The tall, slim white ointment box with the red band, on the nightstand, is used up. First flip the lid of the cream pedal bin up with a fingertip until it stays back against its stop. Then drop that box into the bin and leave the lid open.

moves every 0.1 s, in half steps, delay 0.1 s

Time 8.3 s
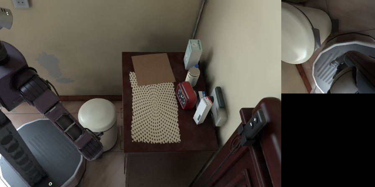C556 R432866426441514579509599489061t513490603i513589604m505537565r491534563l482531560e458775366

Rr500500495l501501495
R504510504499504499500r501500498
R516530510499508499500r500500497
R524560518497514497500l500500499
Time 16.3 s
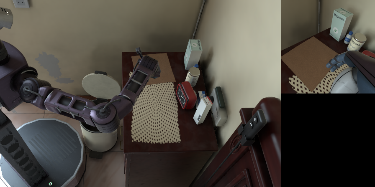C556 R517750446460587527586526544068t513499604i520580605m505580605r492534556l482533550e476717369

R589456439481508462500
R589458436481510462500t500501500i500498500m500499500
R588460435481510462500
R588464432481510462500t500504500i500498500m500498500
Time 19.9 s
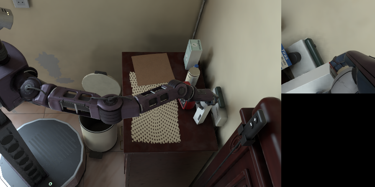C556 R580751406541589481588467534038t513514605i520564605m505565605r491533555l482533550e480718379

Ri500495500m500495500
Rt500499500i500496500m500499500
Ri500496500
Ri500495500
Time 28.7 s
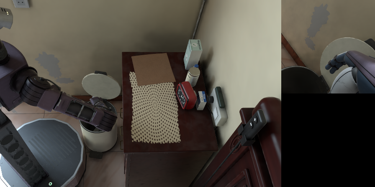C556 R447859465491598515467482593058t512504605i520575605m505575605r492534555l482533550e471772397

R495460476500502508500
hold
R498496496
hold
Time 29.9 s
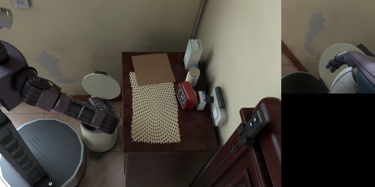C556 R447853460486598516469480593064t512501605i520578605m505577605r492534555l482533550e474765390

hold
hold
hold
hold
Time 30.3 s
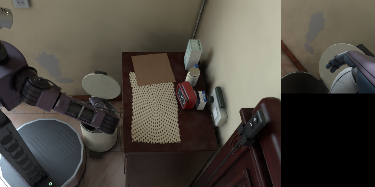C556 R447853460486598516469480593064t512501605i520578605m505577605r492534555l482533550e474765390

hold
hold
hold
hold
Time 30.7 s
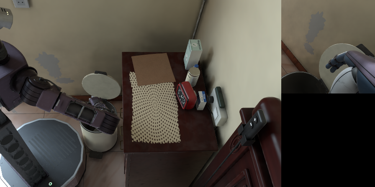C556 R447853460486598516469480593064t512501605i520578605m505577605r492534555l482533550e474765390

hold
hold
hold
hold
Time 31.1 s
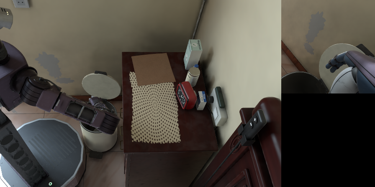C556 R447853460486598516469480593064t512501605i520578605m505577605r492534555l482533550e474765390

done
